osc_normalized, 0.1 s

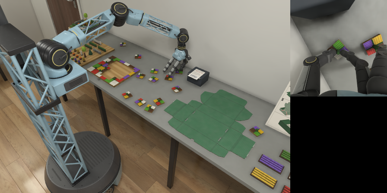R 878 -248 34, 0 0 -100, -98 22 0, 11, tips 0 -20 176, 30 121 160, 0 15 179, -30 124 157. Base. Camera -286 -1077 999, 51 54 -66, 71 -70 -2

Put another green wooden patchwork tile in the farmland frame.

[-0.001, 0.002, 0.006, 0.000, 0.000, 0.000, 1.00, 0.000, 0.000, 0.000, 0.000, 0.000, 0.000, 0.000, -0.006, -0.011, 0.000, 0.000, 0.000, 0.000, 0.000, 0.000]
